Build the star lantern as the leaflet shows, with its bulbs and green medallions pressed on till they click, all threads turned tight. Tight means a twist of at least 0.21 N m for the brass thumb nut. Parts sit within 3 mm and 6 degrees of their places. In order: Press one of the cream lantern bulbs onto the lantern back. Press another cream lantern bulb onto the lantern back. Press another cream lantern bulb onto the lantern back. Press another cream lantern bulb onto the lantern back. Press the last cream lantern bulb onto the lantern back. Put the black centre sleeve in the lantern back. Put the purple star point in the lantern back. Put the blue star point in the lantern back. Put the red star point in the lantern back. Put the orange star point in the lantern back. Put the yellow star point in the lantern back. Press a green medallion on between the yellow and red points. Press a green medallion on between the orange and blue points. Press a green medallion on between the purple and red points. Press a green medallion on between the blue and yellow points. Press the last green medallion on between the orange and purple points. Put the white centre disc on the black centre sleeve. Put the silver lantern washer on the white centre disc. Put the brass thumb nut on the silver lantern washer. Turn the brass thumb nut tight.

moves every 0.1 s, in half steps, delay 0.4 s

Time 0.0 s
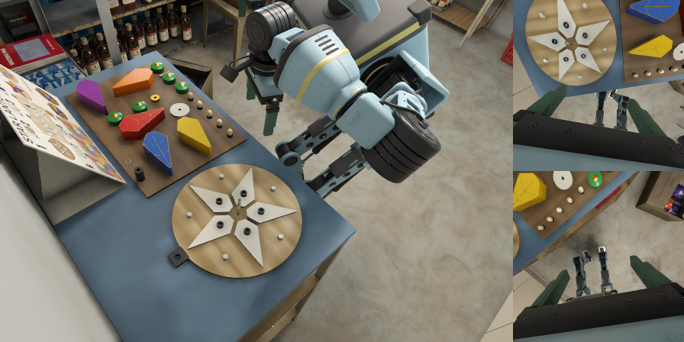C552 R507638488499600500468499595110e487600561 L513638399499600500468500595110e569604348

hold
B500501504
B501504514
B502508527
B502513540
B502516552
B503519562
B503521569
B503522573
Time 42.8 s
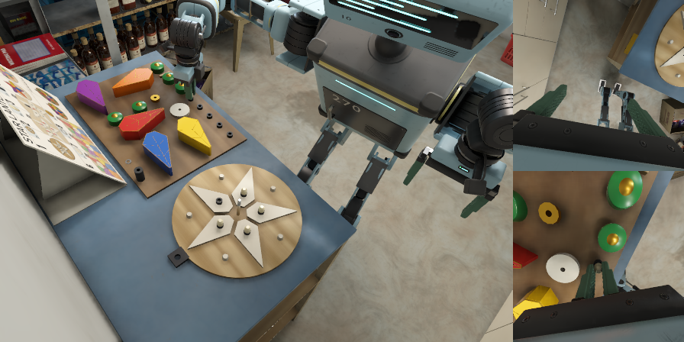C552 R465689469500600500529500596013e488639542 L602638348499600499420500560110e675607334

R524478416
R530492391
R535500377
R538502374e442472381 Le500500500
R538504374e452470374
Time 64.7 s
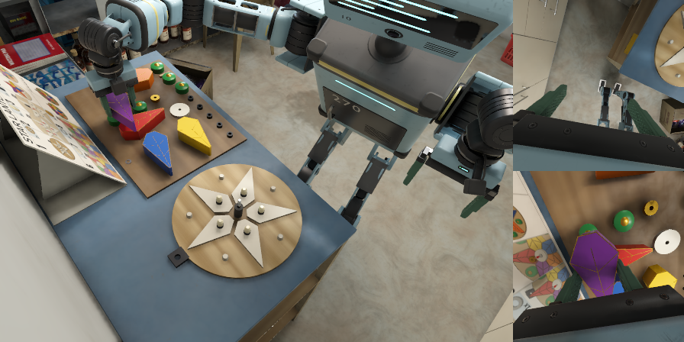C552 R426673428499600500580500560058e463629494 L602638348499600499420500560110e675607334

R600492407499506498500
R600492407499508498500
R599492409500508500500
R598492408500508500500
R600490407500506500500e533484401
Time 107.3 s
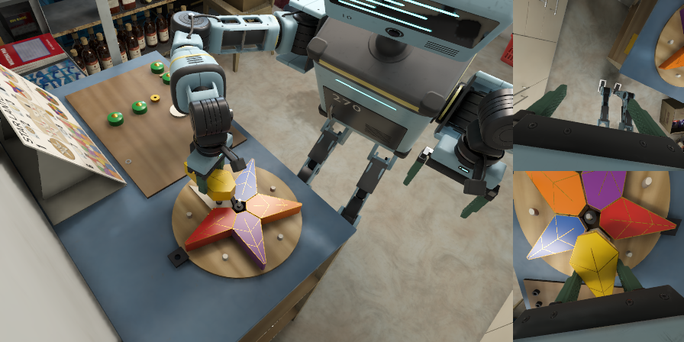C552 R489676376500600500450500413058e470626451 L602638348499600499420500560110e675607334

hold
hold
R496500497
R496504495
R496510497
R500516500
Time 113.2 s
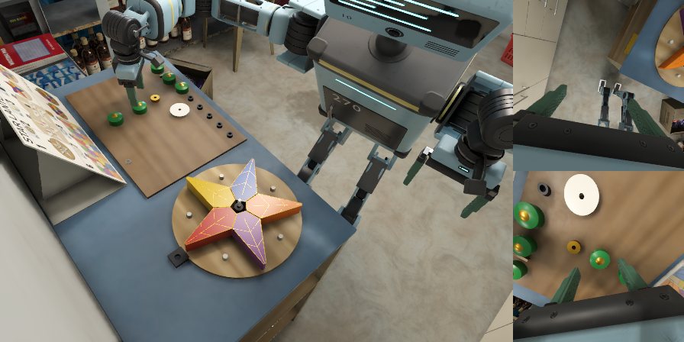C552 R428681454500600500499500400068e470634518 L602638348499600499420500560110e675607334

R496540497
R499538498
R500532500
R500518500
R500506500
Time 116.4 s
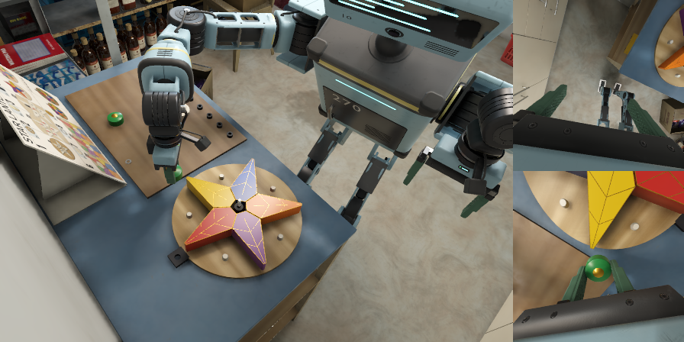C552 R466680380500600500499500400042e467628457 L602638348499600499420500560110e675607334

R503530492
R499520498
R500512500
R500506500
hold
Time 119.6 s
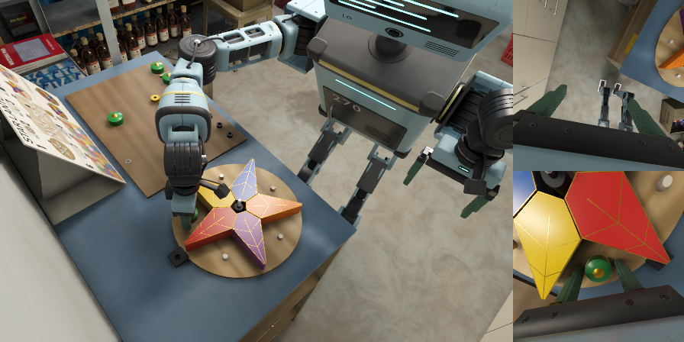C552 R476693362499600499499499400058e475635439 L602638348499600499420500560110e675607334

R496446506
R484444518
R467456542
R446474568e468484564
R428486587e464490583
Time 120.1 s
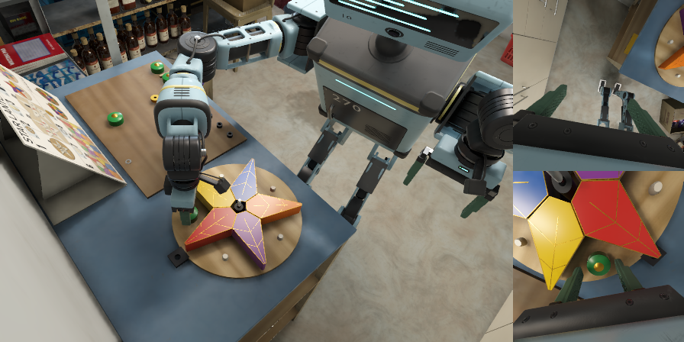C552 R476687362499600499499499400058e475632439 L602638348499600499420500560110e675607334

R421494599e465498594
R420494602e471500593
R420498602502500499500e478504590
R417496601e485502585
R418498603
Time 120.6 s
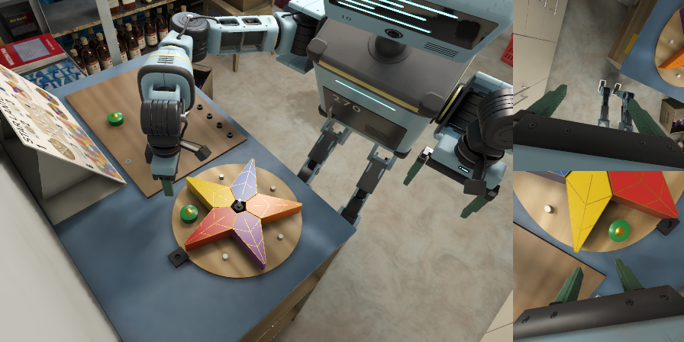C552 R463678378499600499499499400058e468628453 L602638348499600499420500560110e675607334

R418496603
R420496602
R419496600
R421496599499500498500
R421498599
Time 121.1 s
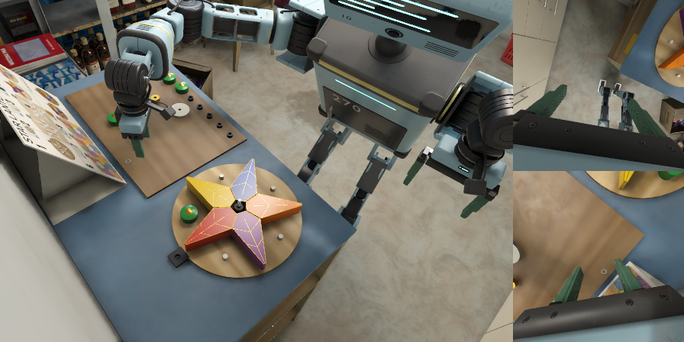C552 R441677405499600499499499400058e463628477 L602638348499600499420500560110e675607334

R429502589
R446510569
R467516542
R484520518e501498506 Le500500500
R496520502
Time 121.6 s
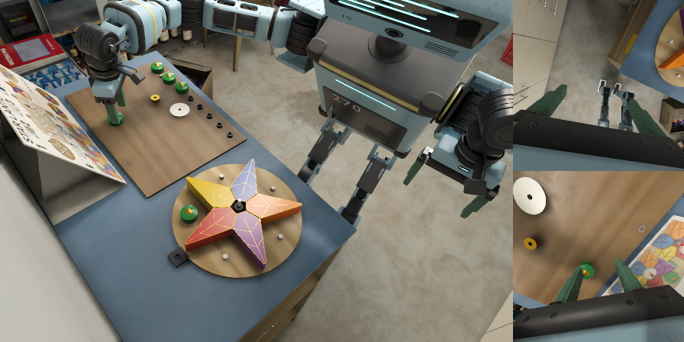C552 R419676432500600499499499400058e463630493 L602638348499600499420500560110e675607334

R502512499
R502506499
R500502500
hold
hold
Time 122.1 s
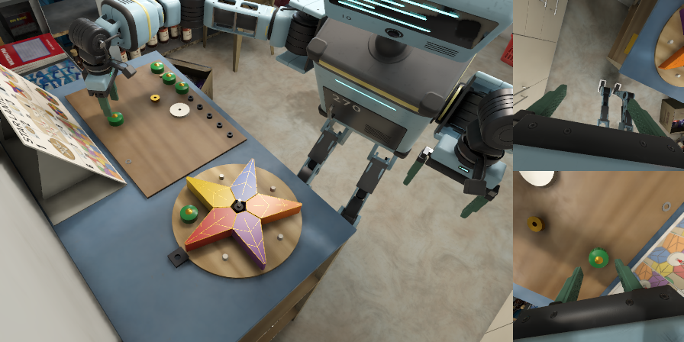C552 R413681439500600499499499400058e464631497 L602638348499600499420500560110e675607334

R499512498
R499526498
R497538499
R498542501
R500538500
R500532500503500501500
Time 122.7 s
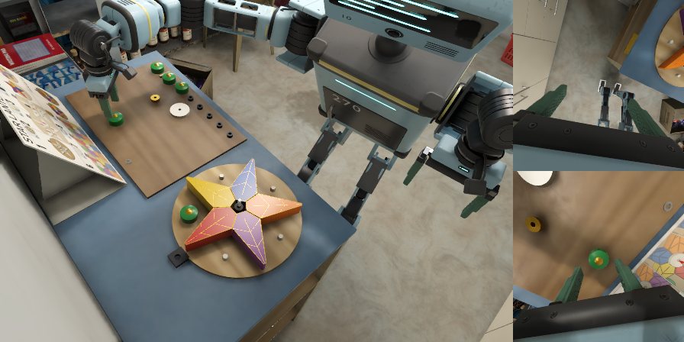C552 R413682439500600499499499400058e464631497 L602638348499600499420500560110e675607334

R500518500
R500508500500500500500
hold
hold
hold
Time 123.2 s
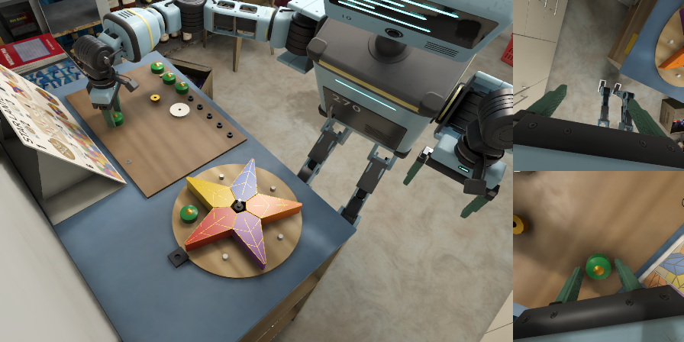C552 R413692439500600500499500400058e464634497 L602638348499600499420500560110e675607334

R500500500500500500460
R500500500500500500460
R500500500500500500460
R500500500500500500490
R500490500500500500490
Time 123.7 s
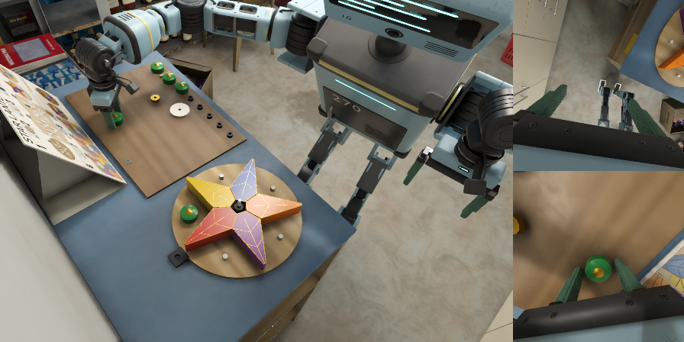C552 R413693439500600500499500400058e464635497 L602638348499600499420500560110e675607334

R500476500500500500490
R513468494500498500500
R534470484500496500500
R561474469500490500500
R590482456500486500500
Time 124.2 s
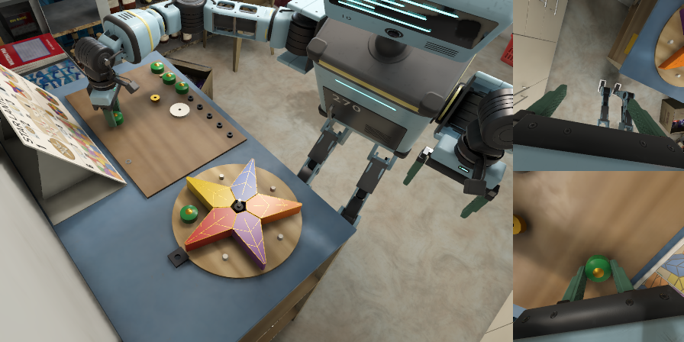C552 R413691439500600500499500400042e464635497 L602638348499600499420500560110e675607334

R610488448500482500500
R618488445501480497500e499490498
R619488442501480497500
R620488439499478498500
R619490442500478500500
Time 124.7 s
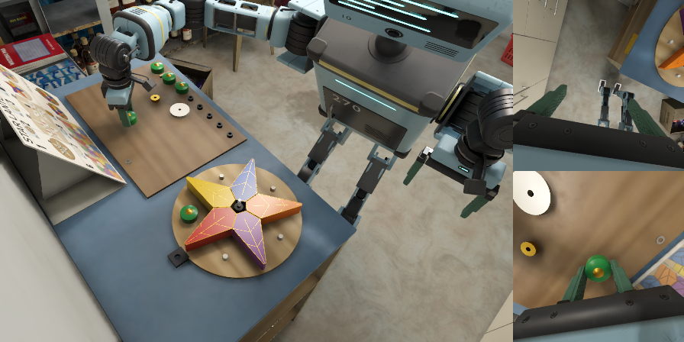C552 R428685432499600500507500400042e464633500 L602638348499600499420500560110e675607334

R619490444500480500500
R619490442501480497500e494486441
R619490442501480497500e495480429
R620488441500480500500
R619488444500480500500
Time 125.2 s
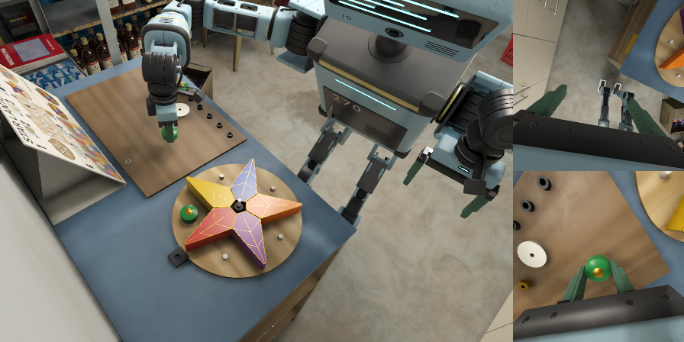C552 R460681417498600500526500404042e463631495 L602638348499600499420500560110e675607334

R619486442499478498500
R619490442499478498500e517484399
R621490443500480500500e528480394
R621488443500480500500e536480393
R609496449500482500500
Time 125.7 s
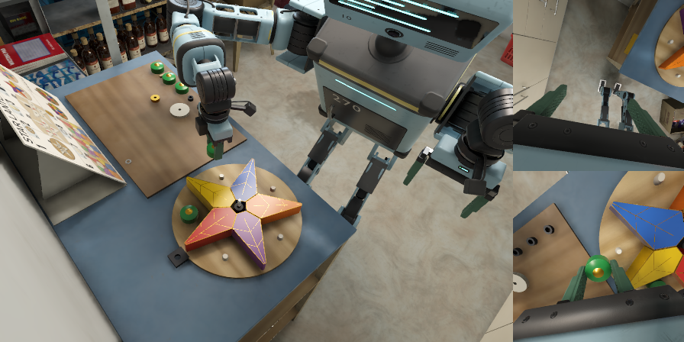C552 R492678402499600500544501410042e463628476 L602638348499600499420500560110e675607334

R592508457499484498500
R563526470499488498500
R533546485500492500500
R511550495
R502538499
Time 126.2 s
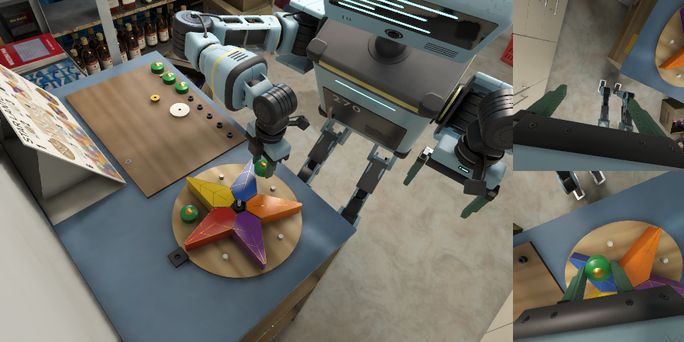C552 R523677388498600500560501420042e471623448 L602638348499600499420500560110e675607334

R500522500
R500512500
R500506500
hold
hold
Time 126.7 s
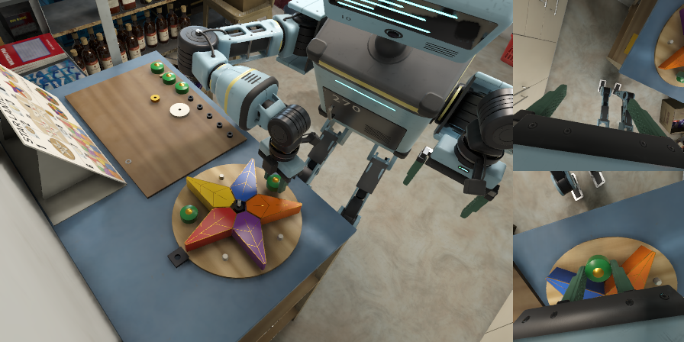C552 R529687385499600500563501423042e475628439 L602638348499600499420500560110e675607334

R499500503499500498500
R497502504
R497506504499500498500
R498510501
R500512500
R500514500
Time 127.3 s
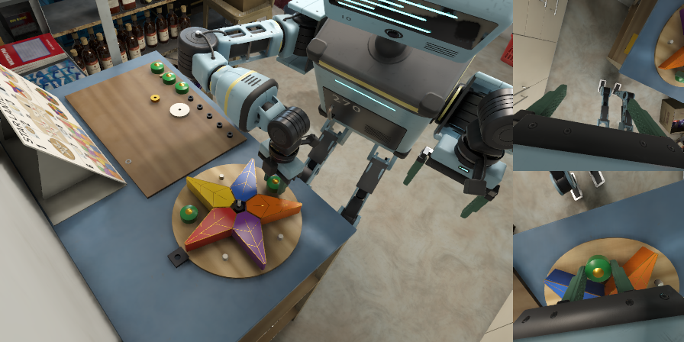C552 R529688385499600500563501423042e475629439 L602638348499600499420500560110e675607334

R500514500
R499514498
R499514498
R500516500
R500520500
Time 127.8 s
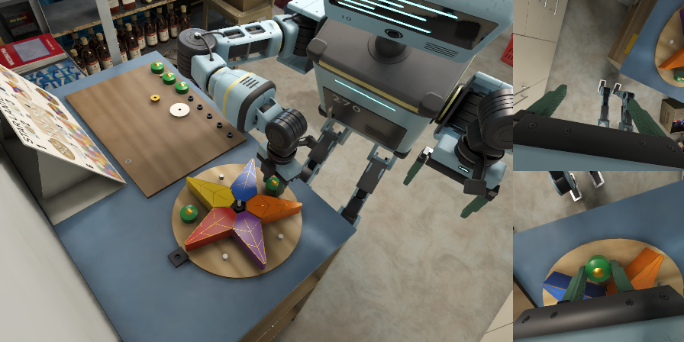C552 R529690386500600500563500423042e474631440 L602638348499600499420500560110e675607334

R500528500
R498528501500500500500
R498522501
R500512500e500500500
R500504500e500496500
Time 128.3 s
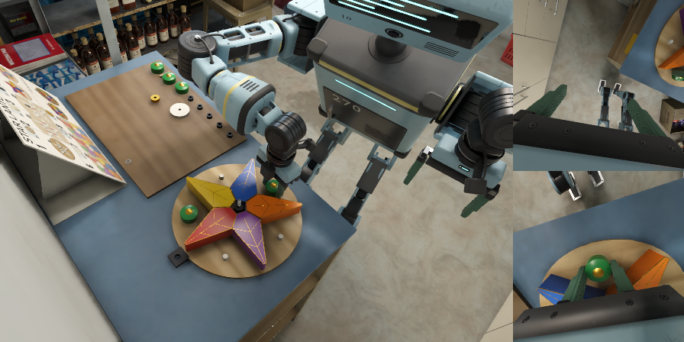C552 R529693385500600499563499423042e474633440 L602638348499600499420500560110e675607334

R500500500e502492499
R500496500e502494499
Re500498500
hold
hold
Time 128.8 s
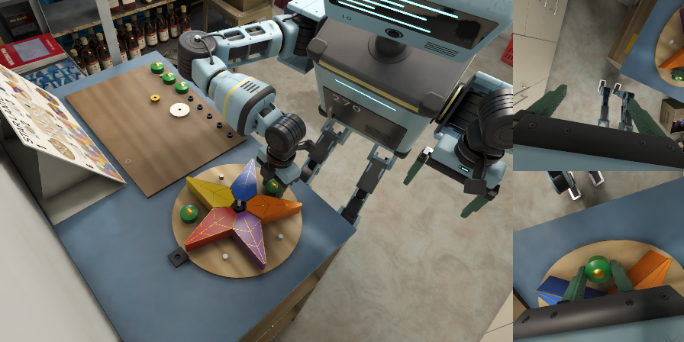C552 R529694385500600499563499423042e474632440 L602638348499600499420500560110e675607334

hold
R500500500
hold
hold
hold
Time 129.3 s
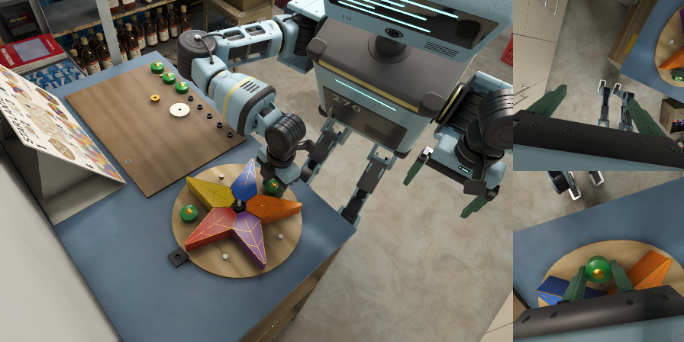C552 R529693386500600499563499423042e474632440 L602638348499600499420500560110e675607334

R500500500500500500516
hold
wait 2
R500498500
R500486500
R500468500
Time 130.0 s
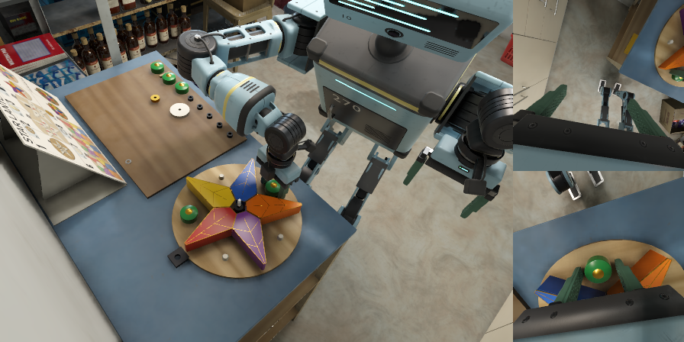C552 R529693385500600499563499423058e474632440 L602638348499600499420500560110e675607334

R497452504500498500500
R494440510500494500500
R477446531500490500500
R457462558500484500500
R435480583502480499500
R423490600502474499500e457504624
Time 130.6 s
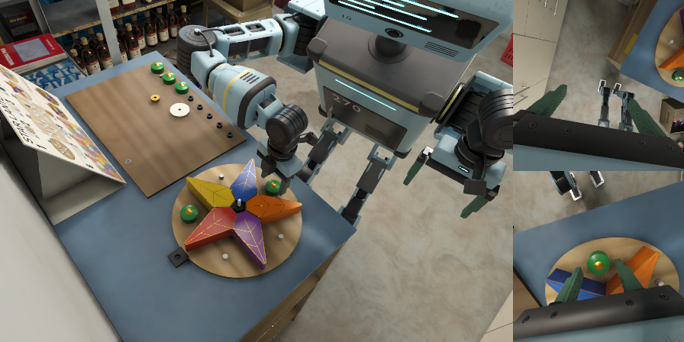C552 R528686386500600499564499423058e474629440 L602638348499600499420500560110e675607334

R418496607502472499500e466506644
R416496608500472500500e478512650
R418496607500472500500e492518652
R419498609502470499500e509518651
R419498609503470501500e521518649
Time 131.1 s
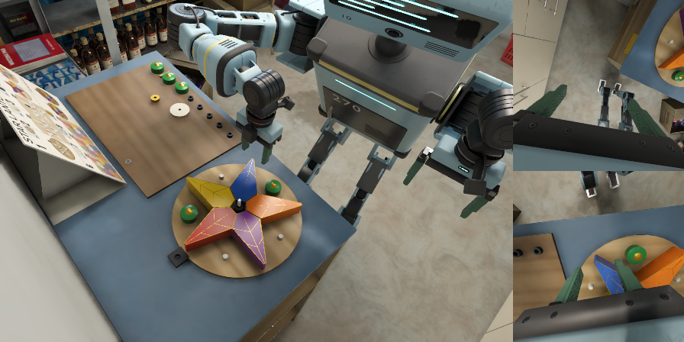C552 R514678405500600499577499436058e466626461 L602638348499600499420500560110e675607334

R416498608503472501500
R416496608500472500500
R417498610500472500500
R419496609501472502500
R418496607503470501500e563520592
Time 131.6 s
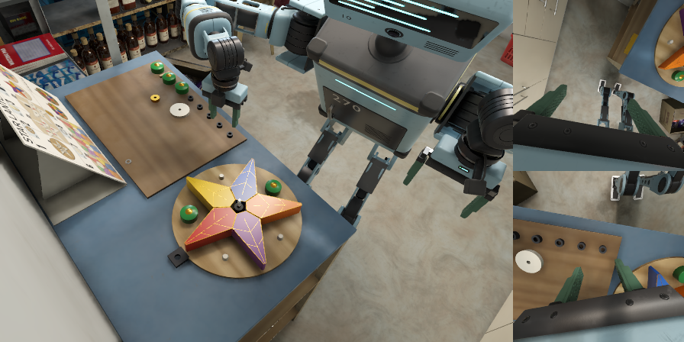C552 R491677434500600499591500459058e465630503 L602638348499600499420500560110e675607334

R420498606503470501500e560520576
R421500604500472500500e556518562
R433504587500478500500e544512546
R449512566501486502500e529508528
R471518536501492502500e517504517
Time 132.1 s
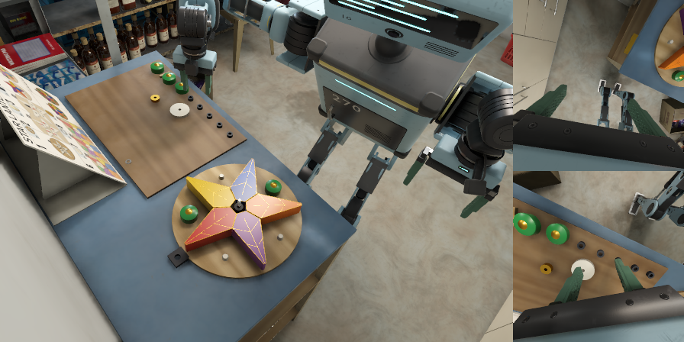C552 R469676463500600500599500484058e481636535 L602639348499600499420500560110e675607334

R488522512e506502508
R497518499e502500504
R502510499e500500500
R500504500e500500500
Re500500500
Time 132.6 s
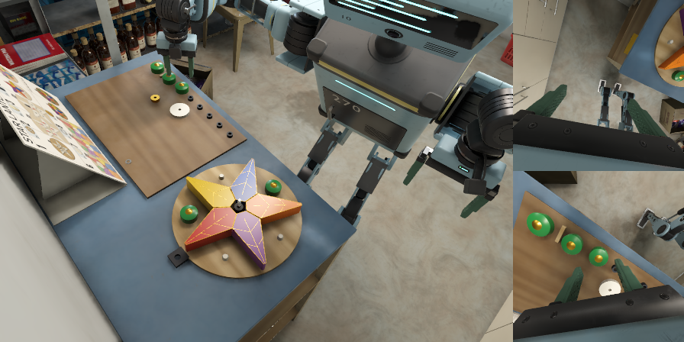C552 R456679480500600500600500499058e492639546 L602638348499600499420500560110e675607334

hold
hold
R502512499
R504526498
R503536501
R502540499
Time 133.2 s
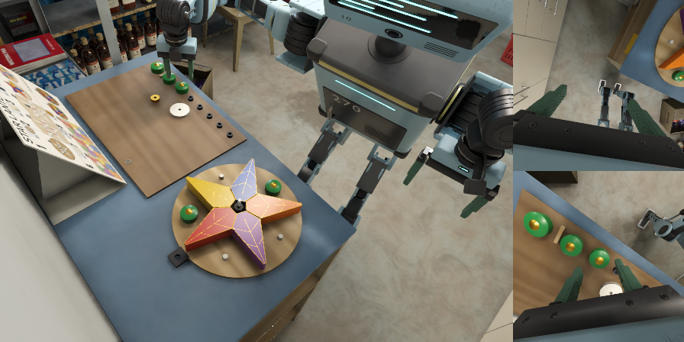C552 R456681480500600500600500499058e492639547 L602638348499600499420500560110e675607334

R500538500
R500532500501500502500e503506501 Le502500499
R500518500
R500506500
hold
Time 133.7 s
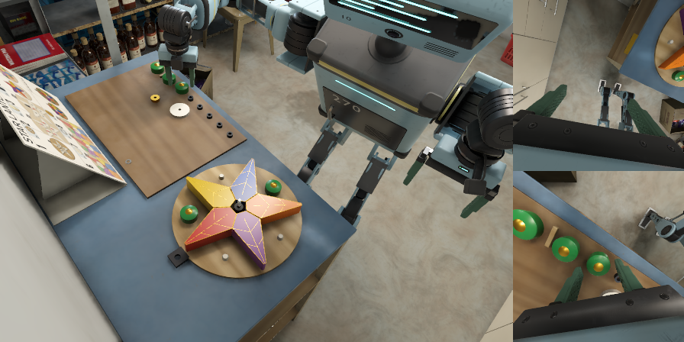C552 R456689480500600500600500499058e493639547 L602638348499600499420500560110e675607334

hold
hold
R500500500500500500460
R500500500500500500460
R500500500500500500460
R500500500500500500490
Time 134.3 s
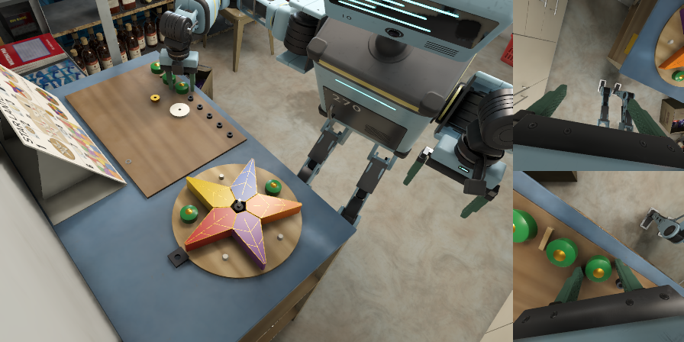C552 R456692480499600500600501499058e493640547 L602638348499600499420500560110e675607334

R500492500500500500490
R500476500500500500490
R505468487
R511470466
R517476437500502500500
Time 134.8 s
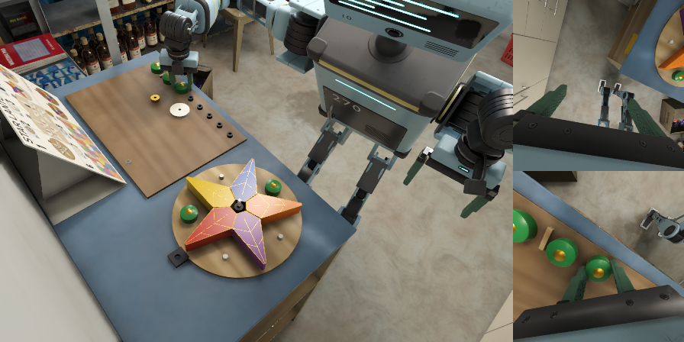C552 R456692480499600500600501499043e493640548 L602638348499600499420500560110e675607334

R525484408499504498500
R531488388
R536490379500504500500
R537490377500504500500
R535490377500504500500
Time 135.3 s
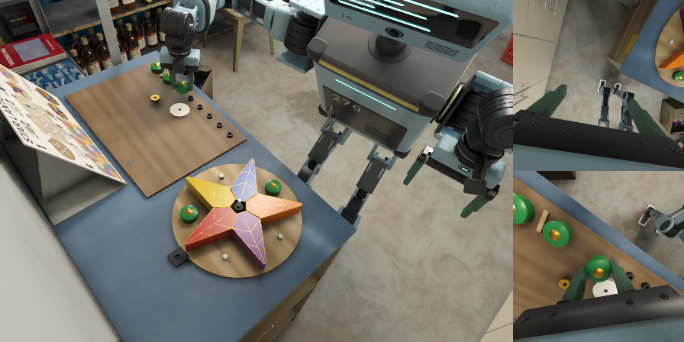C552 R459685470499600500600501498043e489638543 L602638348499600499420500560110e675607334

R535490377500504500500e447480383 Le498500501
R535490377498504501500
R535488377498504501500
R538490378499504498500
R538490378498504501500
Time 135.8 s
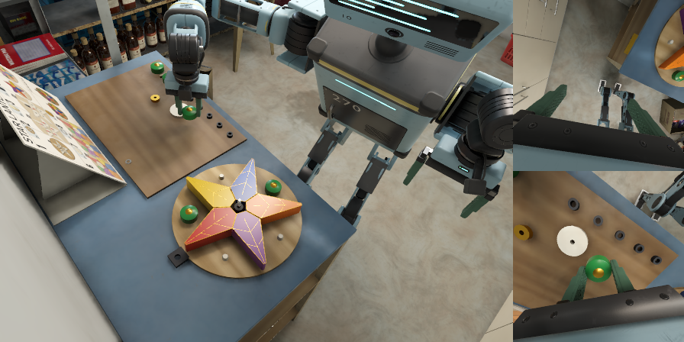C552 R469683438500600500600500494043e470634518 L602638348499600499420500560110e675607334

R536490379498504501500e500480374
R536490379498504501500
R536488379498504501500
R536490379498504501500
R535490377498504501500
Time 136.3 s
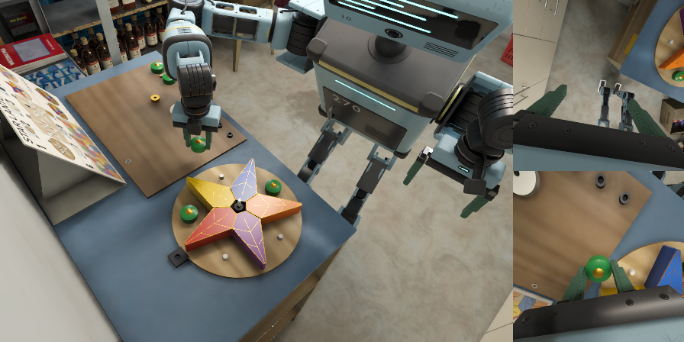C552 R479680405500600500600500491043e463630484 L602638348499600499420500560110e675607334

R535490377498504501500
R536490379498504501500
R535490382498504501500
R533492387498504501500
R528496396498504501500
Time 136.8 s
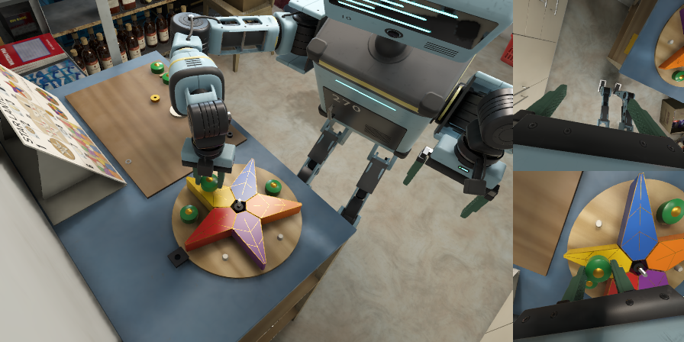C552 R489677373500600500599500487043e469627451 L602638348500600499420500560110e675607334

R524508409
R517524432498502501500
R508544461
R499550485
R496540497
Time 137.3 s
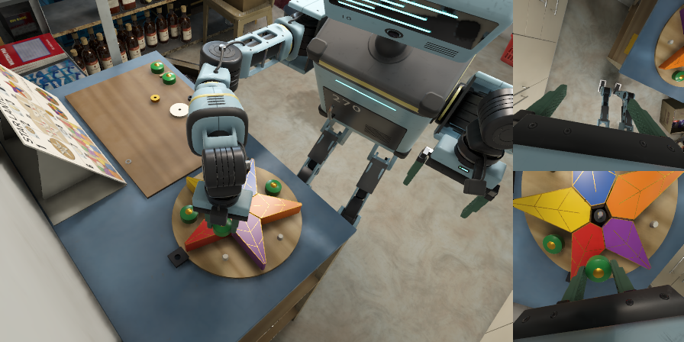C552 R498675343500600500599500483043e490626422 L602638348500600499420500560110e675607334

R498526501
R500514500
R500506500
R500502500
hold
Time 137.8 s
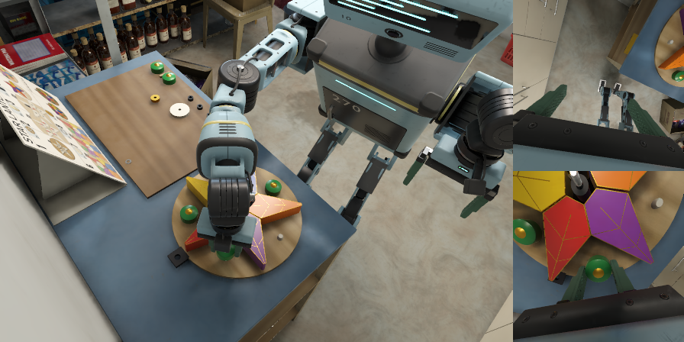C552 R500685335500600500598500482043e501631413 L602638348499600499420500560110e675607334

hold
R499508498
R498514496
R498518496
R499516498
R500514500
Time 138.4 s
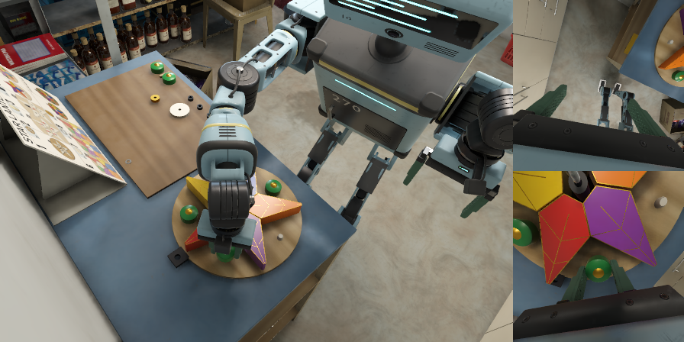C552 R500687335500600499598500482043e500633413 L602638348499600499420500560110e675607334

R500514500
R498514501
R498516501
R498518501
R500526500
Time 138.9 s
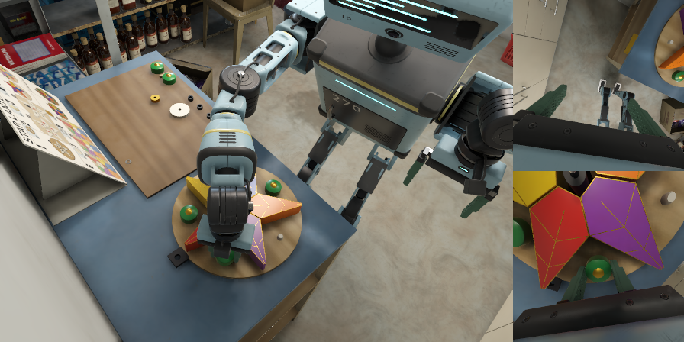C552 R500691335500600500598500482043e501635412 L602638348499600499420500560110e675607334

hold
hold
R498516501
R498508501
R498504501
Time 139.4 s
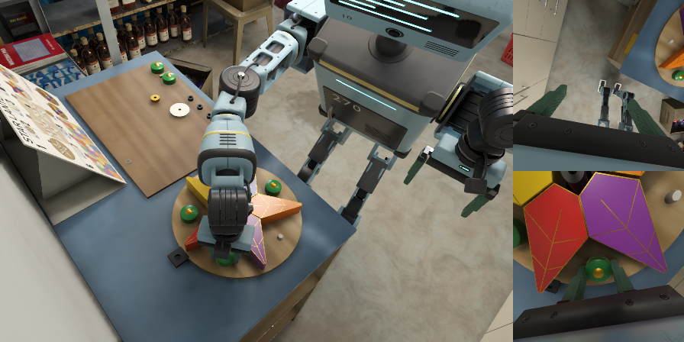C552 R500693335500600499598500482043e501636412 L602638348499600499420500560110e675607334

R498500501
R498500501500502500500
hold
hold
R498500501500500500515
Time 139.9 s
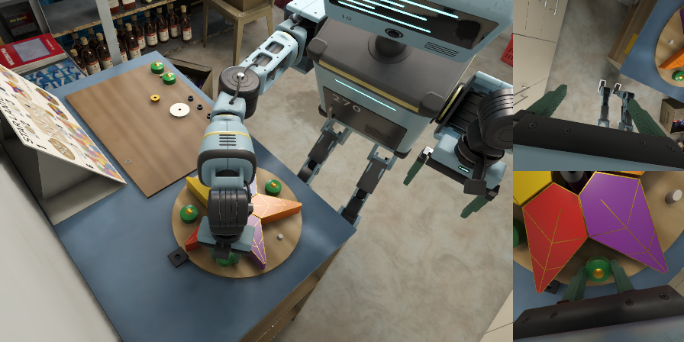C552 R500693335500600499598500482043e501636412 L602638348499600499420500560110e675607334

hold
R500500500
hold
R502498499
R500484500
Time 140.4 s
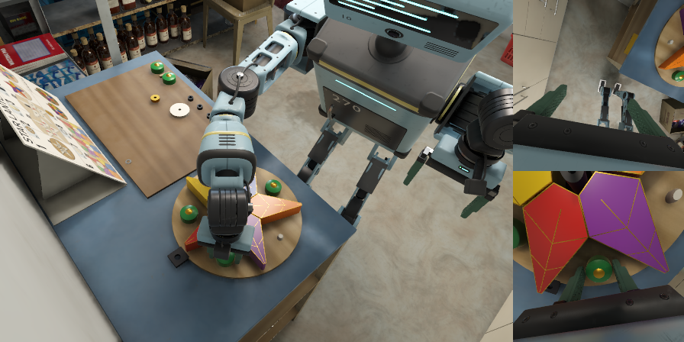C552 R500693335500600499598500482056e501636412 L602638348499600499420500560110e675607334

R500468500
R500450504
R495442513500498500500
R483450539500496500500
R472466566500494500500e423474563
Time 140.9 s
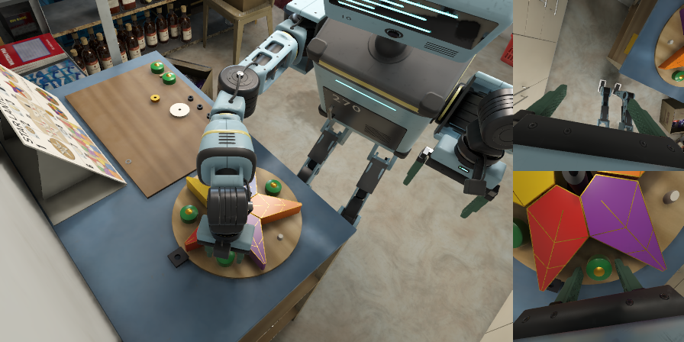C552 R500691335500600499598500482058e501635412 L602638348499600499420500560110e675607334

R462482593502492499500e409482585
R458494608502490499500e409486602
R453498617502490499500e416496608
R452498620502490499500e427496614
R451502622502490499500e437504620
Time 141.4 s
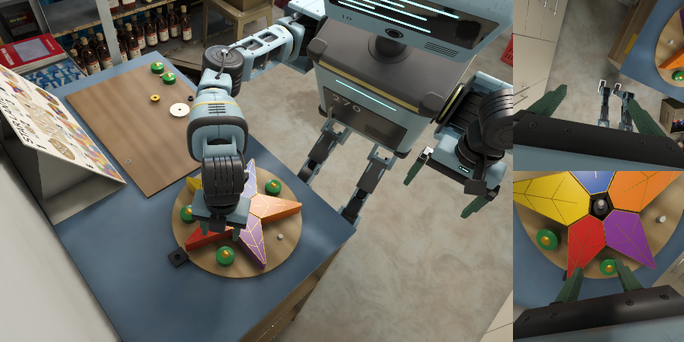C552 R496679345499600499599501485058e491628420 L602638348499600499420500560110e675607334

R453498621502488499500
R453500621502488499500
R451500622502490499500
R451498622501490497500
R453498621501488497500
